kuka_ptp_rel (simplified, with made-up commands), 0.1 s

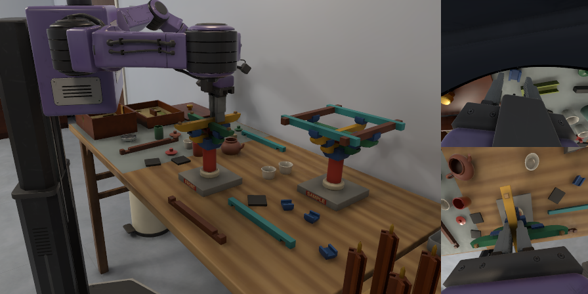R joints 91 35 87 117 -57 -106 -88, 396 -58 999, 0 0 -100, 41 -91 0, 15. L joints 112 54 19 68 -34 -58 11, 509 540 850, 0 0 -100, 9 -100 0, 45. Torso joints 804. Base. Camera 211 -1066 1304, 18 92 -36, 98 -19 0

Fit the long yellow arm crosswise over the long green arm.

R: PTP_REL {A1 -0.42, A2 -0.03, A3 0.08, A4 -0.01, A5 -0.37, A6 -0.03, A7 0.05}
R: GRIP(8.3)
L: PTP_REL {A1 -0.31, A2 0.47, A3 0.90, A4 -0.02, A5 -0.80, A6 -0.39, A7 0.45}
